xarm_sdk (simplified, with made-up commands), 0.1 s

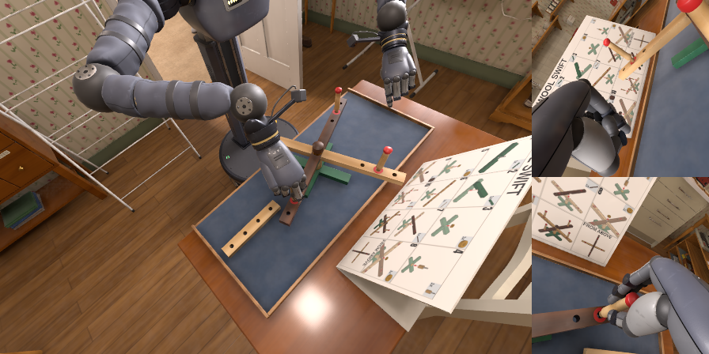R 634 -299 165, 4 2 -100, 97 -22 4, 6, tips 15 35 125, 24 54 126, 6 58 125, -10 42 56, -22 42 51. L 629 100 141, 38 -8 -92, -55 78 -30, 0, tips 21 -44 80, 18 -48 124, 6 -44 75, -10 -40 67, -22 -39 60. Base. Camera 835 -472 659, -47 26 -85, 66 74 -14
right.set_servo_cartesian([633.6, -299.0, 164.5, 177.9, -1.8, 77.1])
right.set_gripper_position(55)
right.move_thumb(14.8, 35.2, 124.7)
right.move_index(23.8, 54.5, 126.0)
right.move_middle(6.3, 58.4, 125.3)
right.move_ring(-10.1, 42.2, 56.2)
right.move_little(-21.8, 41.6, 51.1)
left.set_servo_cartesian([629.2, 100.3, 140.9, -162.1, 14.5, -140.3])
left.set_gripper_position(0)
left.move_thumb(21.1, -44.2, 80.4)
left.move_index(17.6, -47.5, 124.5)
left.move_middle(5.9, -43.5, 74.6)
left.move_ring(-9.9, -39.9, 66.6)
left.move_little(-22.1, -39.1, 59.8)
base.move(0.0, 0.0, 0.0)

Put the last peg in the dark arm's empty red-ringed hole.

right.set_servo_cartesian([633.8, -299.3, 159.6, 177.8, -1.8, 77.1])
right.set_gripper_position(0)
right.move_thumb(15.9, 44.5, 121.3)
right.move_index(22.6, 49.7, 124.4)
right.move_middle(6.4, 53.6, 123.4)
right.move_ring(-10.5, 41.7, 56.7)
right.move_little(-21.4, 41.2, 51.4)
left.set_servo_cartesian([629.2, 100.5, 140.9, -162.1, 14.5, -140.3])
left.move_thumb(21.1, -44.3, 80.5)
left.move_index(16.8, -47.4, 124.3)
left.move_middle(5.9, -42.9, 74.8)
left.move_ring(-10.0, -39.9, 66.5)
left.move_little(-22.1, -39.2, 59.8)
